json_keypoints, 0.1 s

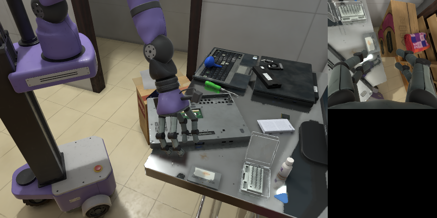R 296 -568 828, 4 -53 -85, -83 -49 27, 64, tips 18 -41 147, 18 40 147, -18 40 147, -18 -40 147. Camera 86 -945 1311, 30 71 -64, 92 -39 -1
{"arm": {"points": [291.6, -503.8, 929.8, 330.9, -546.9, 816.8, 261.2, -588.5, 839.9], "thumb": [18.4, -40.7, 146.9], "index": [18.4, 39.7, 146.9], "middle": [-18.4, 39.7, 146.9], "ring": [-18.4, -39.7, 146.9]}}

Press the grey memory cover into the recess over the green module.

{"arm": {"points": [306.7, -537.3, 912.7, 354.2, -564.8, 797.7, 289.1, -617.6, 815.4], "thumb": [18.4, -41.2, 147.0], "index": [18.4, 40.8, 147.0], "middle": [-18.4, 40.8, 147.0], "ring": [-18.4, -40.8, 147.0]}}
